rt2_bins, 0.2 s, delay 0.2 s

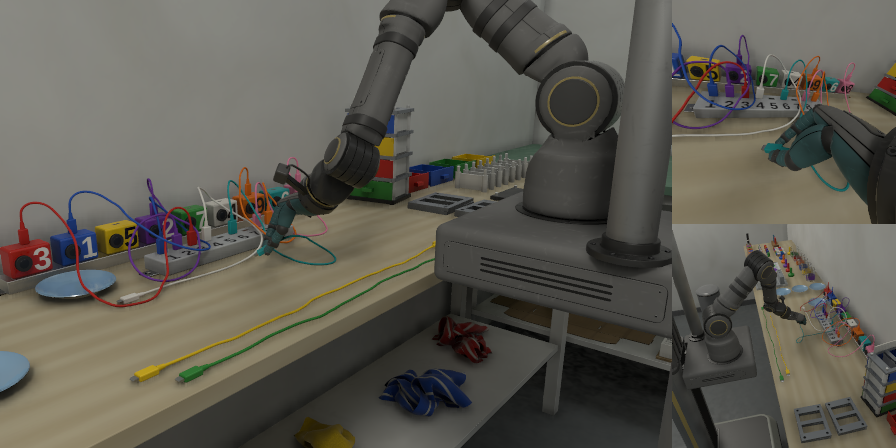R 449 232 44, 33 39 -86, 80 -60 4, 2, tips 13 28 105, 13 49 106, 5 37 59. Base. Camera -209 860 326, 61 -74 -26, -77 -64 0

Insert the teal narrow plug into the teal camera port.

0 134 108 151 105 119 165 255 128 128 128 128 128 128 128 128 126 128 128 128
